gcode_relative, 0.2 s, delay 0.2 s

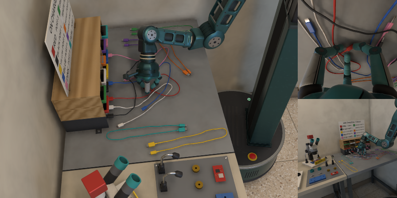R 435 211 17, 5 -3 -100, 8 -100 4, 26, tips 0 -20 152, 22 13 152, -17 10 152. Base. Camera 245 1081 1058, 13 -61 -78, -99 -14 -6

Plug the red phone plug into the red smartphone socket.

G91 G1 X0.0 Y0.0 Z0.0 A0.0 B0.0 C0.0 S14.5
M100 (thumb) 0.0 5.4 -1.1
M100 (middle) 3.1 -1.8 0.2
